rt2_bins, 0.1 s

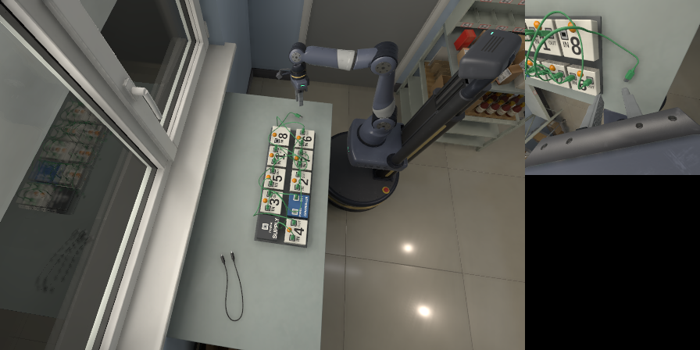R 497 23 915, -17 34 -92, 31 -87 -38, 36. Base. Camera 563 838 1935, 5 -38 -93, -99 -13 -1

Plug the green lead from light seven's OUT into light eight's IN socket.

0 130 126 124 121 141 109 172 128 128 128
